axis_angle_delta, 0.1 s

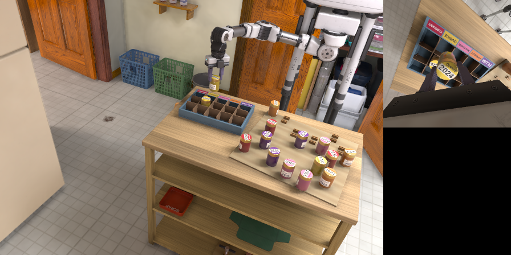R 628 -477 1024, 0 0 -100, -71 71 0, 47. Base. Camera 1989 -33 1783, -74 -30 -60, -42 91 6

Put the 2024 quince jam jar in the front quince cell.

position: -0.6 -1.6 -1.1; rotation: -0.99 -0.01 -0.13 0.3; gripper: 3.7
base: 0.0 0.0 0.0
